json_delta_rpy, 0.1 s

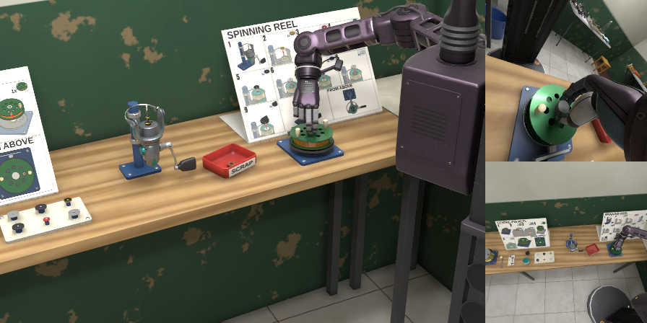R 498 -173 829, 0 0 -100, -60 80 0, 17, tips 12 24 104, 20 54 105, 5 54 105, -8 34 53, -18 33 48. Base. Camera -499 1139 1620, 60 -64 -48, -74 -68 -2

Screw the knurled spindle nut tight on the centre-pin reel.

{"arm": {"rotation": {"roll": -0.1, "pitch": -0.2, "yaw": -7.2}, "grip": 0.02, "little": {"little_x": 0.5, "little_y": 0.0, "little_z": -1.4}}}
